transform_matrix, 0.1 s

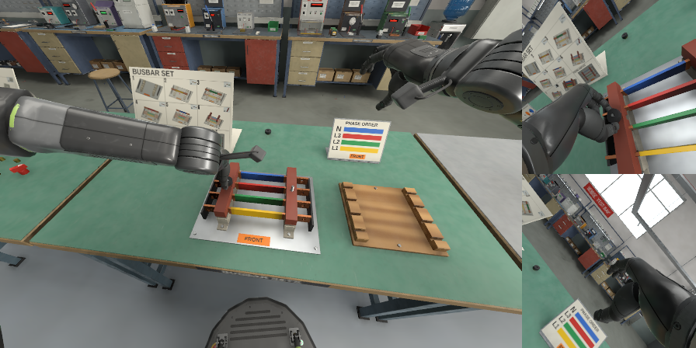R 527 -300 321, 63 -10 -77, 76 24 60, 79, tips 15 0 125, 24 94 125, 7 94 125, -10 40 66, -22 39 59. L 454 76 94, 0 2 -100, -100 -4 0, 13, tips 16 -27 124, 16 -65 125, 7 -45 62, -10 -43 56, -22 -42 51. Base. Camera 117 -6 482, 68 -4 -74, -6 -100 0
right matrix: -0.124 0.764 0.633 0.527 0.966 0.240 -0.100 -0.300 -0.229 0.599 -0.767 0.321; gripper: 0.079; thumb: 0.015 0.000 0.125; index: 0.024 0.094 0.125; middle: 0.007 0.094 0.125; ring: -0.010 0.040 0.066; little: -0.022 0.039 0.059
left matrix: 0.040 -0.999 -0.002 0.454 -0.999 -0.040 0.021 0.076 -0.021 0.001 -1.000 0.094; gripper: 0.013; thumb: 0.016 -0.027 0.124; index: 0.016 -0.065 0.125; middle: 0.007 -0.045 0.062; ring: -0.010 -0.043 0.056; little: -0.022 -0.042 0.051
base: 0.000 0.000 0.000

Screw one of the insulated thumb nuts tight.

right matrix: -0.124 0.764 0.633 0.527 0.965 0.240 -0.101 -0.300 -0.229 0.599 -0.767 0.321; little: -0.021 0.039 0.059
left matrix: 0.035 -0.999 -0.004 0.454 -0.999 -0.035 0.020 0.076 -0.020 0.003 -1.000 0.094; gripper: 0.014; thumb: 0.016 -0.026 0.123; index: 0.015 -0.066 0.124; middle: 0.007 -0.044 0.063; little: -0.021 -0.042 0.051
